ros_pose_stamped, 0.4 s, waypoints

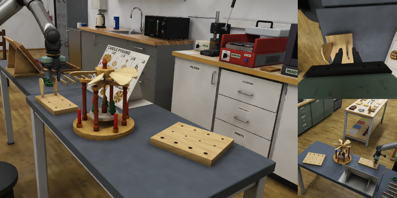R 380 -320 112, 0 0 -100, 100 4 0, 30. Base. Camera -87 -1744 494, 58 75 -31, 80 -60 5
pose: {position: {x: 0.3800, y: -0.3202, z: 0.1116}, orientation: {x: -0.691, y: -0.723, z: -0.001, w: 0.001}}
gripper: {position: 0.0301}
base: {forward: 0.0000, left: 0.0000, turn_left: 0.000}

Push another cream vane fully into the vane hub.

pose: {position: {x: 0.3804, y: -0.3204, z: 0.0998}, orientation: {x: -0.691, y: -0.723, z: -0.001, w: 0.000}}
base: {forward: 0.0000, left: 0.0001, turn_left: 0.000}
